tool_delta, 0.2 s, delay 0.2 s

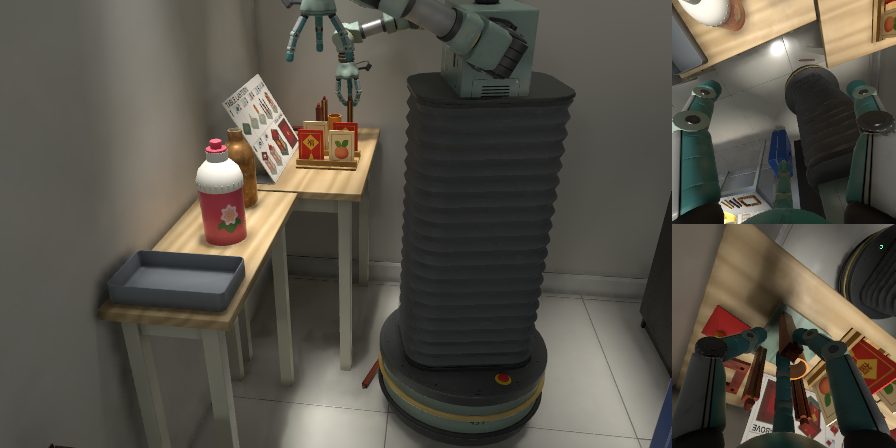R 43 570 2173, 7 100 -2, -11 -1 -99, 28, tips 0 -31 147, 19 9 151, -13 6 148. L -45 262 1468, 0 100 0, -2 0 100, 142, tips 0 82 147, 71 -41 147, -71 -41 147. Base. Camera 1465, -1 45 89, 100 2 0

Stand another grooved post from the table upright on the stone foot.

R504502460501499494509t500495500i505502499m496502500 L500500500 B500500500
